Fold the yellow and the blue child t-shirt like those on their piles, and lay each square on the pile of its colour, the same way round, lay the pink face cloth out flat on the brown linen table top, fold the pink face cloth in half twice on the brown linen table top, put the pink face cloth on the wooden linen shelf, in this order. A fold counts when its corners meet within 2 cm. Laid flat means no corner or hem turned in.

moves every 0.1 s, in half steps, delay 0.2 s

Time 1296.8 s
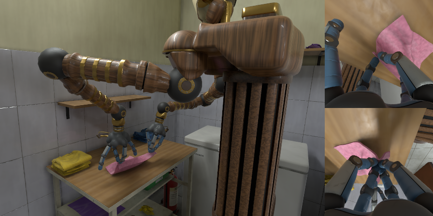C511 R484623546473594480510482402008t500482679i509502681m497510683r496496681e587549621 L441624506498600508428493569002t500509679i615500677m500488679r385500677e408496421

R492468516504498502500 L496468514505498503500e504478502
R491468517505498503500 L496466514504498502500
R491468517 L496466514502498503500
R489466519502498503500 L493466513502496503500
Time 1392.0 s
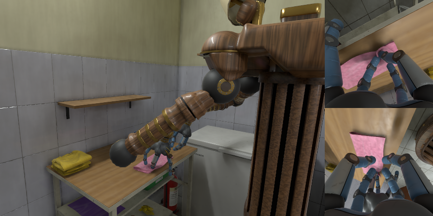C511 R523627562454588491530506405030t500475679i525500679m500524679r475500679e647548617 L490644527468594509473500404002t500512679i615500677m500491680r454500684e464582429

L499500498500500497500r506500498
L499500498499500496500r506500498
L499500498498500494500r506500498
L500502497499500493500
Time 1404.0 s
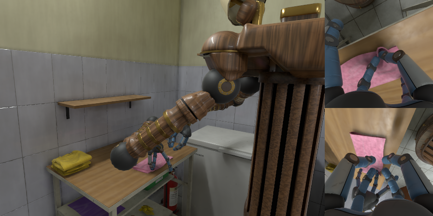C511 R523627562454588491530506405030t500475679i525500679m500524679r475500679e647548617 L489646527501600500473500404002t500512679i615500677m500491680r381500674e465584426

L497502492503522510500t500514500i525500483m500482497e485480494
L497500492505522509500t500519499m500478497r492500494
L497498492505522506500t500517499m500479498r497500497
L497500492504520505500t500512499m500485499
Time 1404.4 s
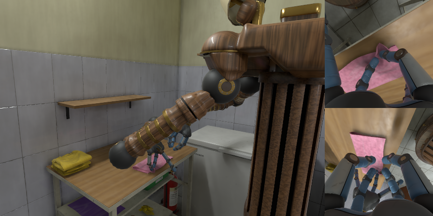C511 R523627562454588491530506405030t500475679i525500679m500524679r475500679e647548617 L488647527495600502461500408020t500520679i644500659m500481677r356500659e463581425

L497500492502516503500t500505500m500489501
L497498492502512503500t500495500i498500502m500503502r501500502
L494498492501510502500t500490499i492500506m500511500r504500504
L494500492t500489498m500515498r508500506
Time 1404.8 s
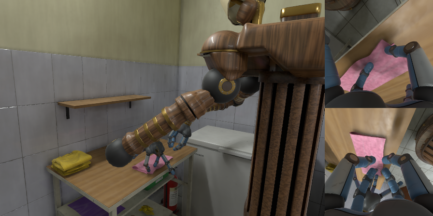C511 R523627562454588491530506405030t500475679i525500679m500524679r475500679e647548617 L488647525492600505448500414051t500534677i645500658m500463676r355500657e461579422

L497500492500502500500i492500506r508500506
L498498494i492500506r508500506
L498498494t500498499i492500505m500503499r508500505
L498498494t500498500i492500505r508500505
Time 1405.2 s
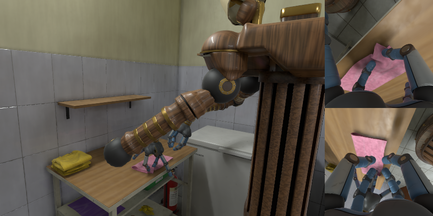C511 R523627562454588491530506405030t500475679i525500679m500524679r475500679e647548617 L486647524492600505445500417027t500522675i637500665m500476675r362500664e461578421

Li492500505m500502500r508500505
Li492500505r508500505
Lt500498500i492500505m500502500r507500504
L500500497i491500504m500502500r507500504
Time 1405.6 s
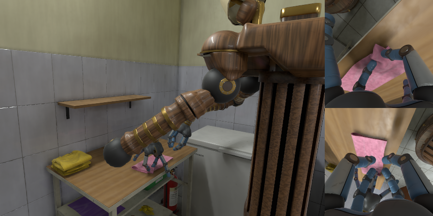C511 R523627562454588491530506405030t500475679i525500679m500524679r475500679e647548617 L486647524492600505445500416023t500520675i627500671m500478674r371500670e460578421

Li493500503m500502499r507500504
Lt500498500i495500502m500502500r506500503
L500498497t500499500m500501500r506500503
Lt500500501m500499501
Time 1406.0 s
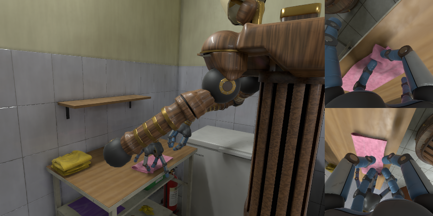C511 R523627562454588491530506405030t500475679i525500679m500524679r475500679e647548617 L486647524492600505445500416019t500519675i617500676m500480674r380500675e460578421

Lt500501501i501500500m500498501r501500501
Lt500503501i508500496m500497502r492500496
L499498496t500507502i517500491m500494503r483500491
Lt500509502i522500487m500493503r474500484
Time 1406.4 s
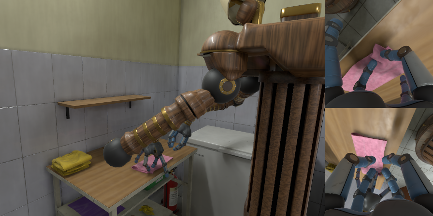C511 R523627562454588491530506405030t500475679i525500679m500524679r475500679e647548617 L486647524492600505445500416020t500519676i618500676m500479675r382500676e460578420

Lt500507502i519500487m500494503r481500487
L498500497i514500489r486500489
Lt500502501i508500493m500497502r495500496
L499500496t500502501
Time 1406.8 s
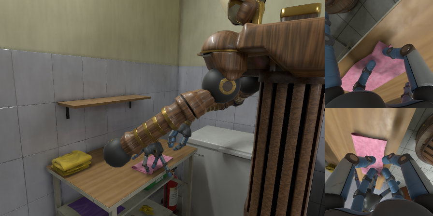C511 R523627562454588491530506405030t500475679i525500679m500524679r475500679e647548617 L486646523492600505445500416034t500527678i641500662m500474678r360500663e460578420

L499498496r496500496
Lm500498501
hold
L499500496
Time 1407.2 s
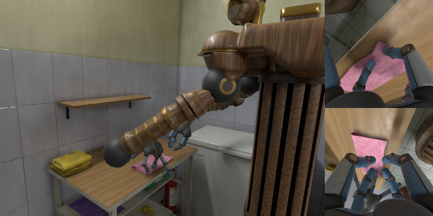C511 R523627562454588491530506405030t500475679i525500679m500524679r475500679e647548617 L485646523492600506445500416036t500528679i645500658m500473679r355500658e460578420

hold
hold
hold
L500482497
L498466494
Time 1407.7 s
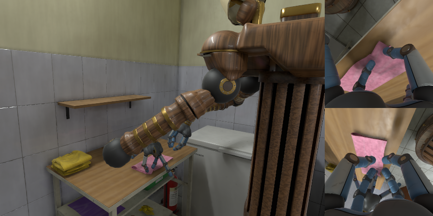C511 R523627562454588491530506405030t500475679i525500679m500524679r475500679e647548617 L485646523492600506445500416036t500528679i645500658m500472679r354500658e460578419

L495468491499506498500
L496478485498512497500t500499500m500501499
L497484477498518497500
L500488467495522497500
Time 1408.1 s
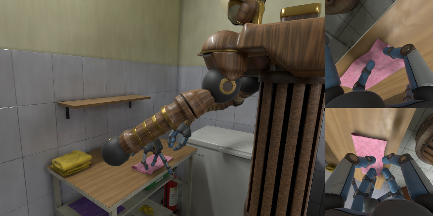C511 R523627562454588491530506405030t500475679i525500679m500524679r475500679e647548617 L485641522493600505442500418038t500529679i645500658m500471680r354500657e458575418

L499490457495524497500
L500492449495524494500
L501494443495526494500e486474460
L501496443493526495500
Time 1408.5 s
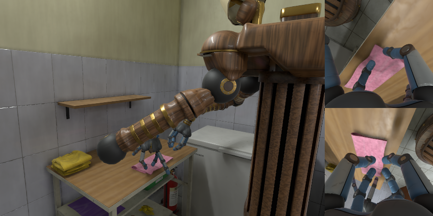C511 R523627562454588491530506405030t500475679i525500679m500524679r475500679e647548617 L484638514496600503429499429036t500528679i645500658m500473679r354500657e456571411

L501498443493526495500
L502502445495526497500
L502506445496526498500
L504510443495526497500
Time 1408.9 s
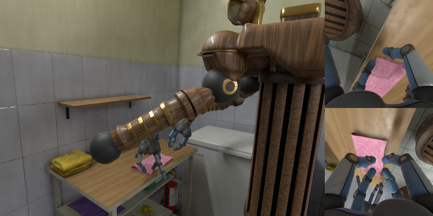C511 R523627562454588491530506405030t500475679i525500679m500524679r475500679e647548617 L485638502500600500416500445036t500528679i645500658m500473679r354500657e453565402

L502512445495526497500
L503514446496524498500
L506516449496520498500
L504516453496518498500
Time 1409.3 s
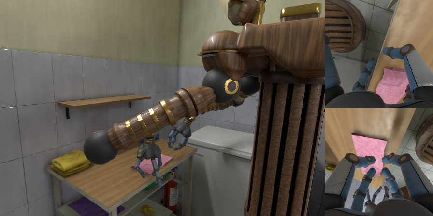C511 R523627562454588491530506405030t500475679i525500679m500524679r475500679e647548617 L485640490501600496407500463036t500528679i645500658m500473679r354500657e453561392

L503514459497516500500
L504512466497514500500
L504508479497508500500
L501502492
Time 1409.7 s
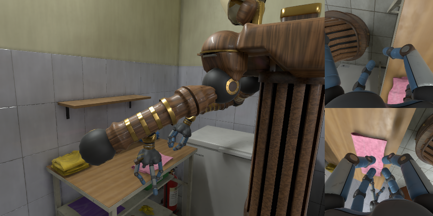C511 R523627562454588491530506405030t500475679i525500679m500524679r475500679e647548617 L486644480501600494403500476036t500528679i645500658m500473679r354500657e453559386

hold
hold
R489500499502500496500t500497500i503500500m500503500r497500500
R476500499502502493500t500491500i509500500m500509500r492500500
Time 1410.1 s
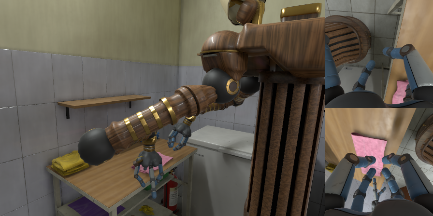C511 R523627562454588491530506405030t500475679i525500679m500524679r475500679e647548617 L486645479501600493402500478036t500528679i645500658m500473679r354500657e453558386

R468500498501504492500t500486500i514500500m500514500r487500500 L499500498
R465500497501504492500t500483500i517500500m500517500r483500500 L499502498
R466502496503502490500t500483500i518500500m500519500r481500500
R468502495503502490500t500483500i519500500m500519500r481500500 L502500499
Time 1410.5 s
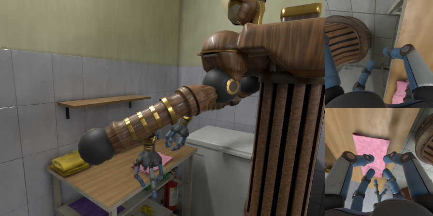C511 R518627562459591492529505404050t500465679i534500679m500534678r466500678e635548619 L486645479501600493402500478036t500528679i645500658m500473679r354500657e453558386

R467500493503504488500t500482500i519500500m500519500r481500500 L500500500
R467500493503506488500t500482500i519500500m500519500r481500500 L500502500
R467502490503504488500t500482500i519500500m500519500r481500500
R469504489503504488500t500482500i519500500m500519500r481500500 L502502499
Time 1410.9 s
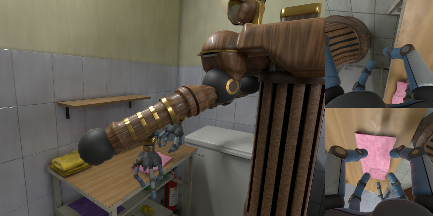C511 R510628562466594495527504404094t500442679i556500679m500556679r444500679e620547620 L486645479501600493402499478036t500528679i645500658m500473679r354500657e453559386

R470504488503504488500t500486500i515500500m500515500r485500500
R472502484503506488500 L500502500
R475504481503506485500
R475504481503506485500i502500500 L500502500
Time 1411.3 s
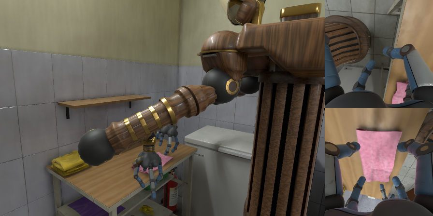C511 R503629560476597497523503403135t500422679i577500679m500577679r423500679e604546619 L486646479501600493402500478036t500528679i645500658m500473679r354500657e454559386

R477504480503504485500
R479504481503504485500 L502502499
R481504479503506485500 L502502499
R485504478503506485500 L502502499
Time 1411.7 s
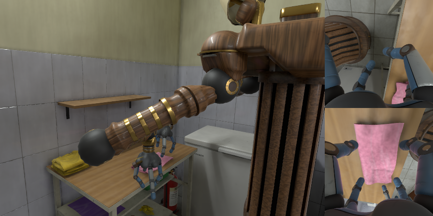C511 R498630555488599500520503402139t500420679i579500679m500579679r421500679e589546616 L485647479501600493402500478036t500528679i645500658m500473679r354500657e454559386

R490506475500504487500 L502502499
R496504472498502491500
R507504467498500494500 L503500500
R519504459496498495500 L503502500
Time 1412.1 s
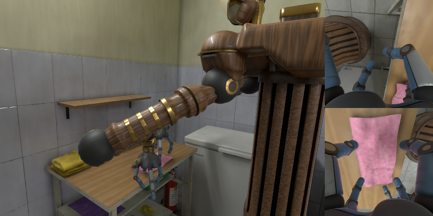C511 R495632550498600501516501401139t500420679i579500679m500579679r421500679e578546611 L485647479501600493402500478036t500528679i645500658m500473679r354500657e454559386

R531504455495500494500
R534504453495500494500 L503502500
R536504451496500495500
R536504451496500495500 L500502500
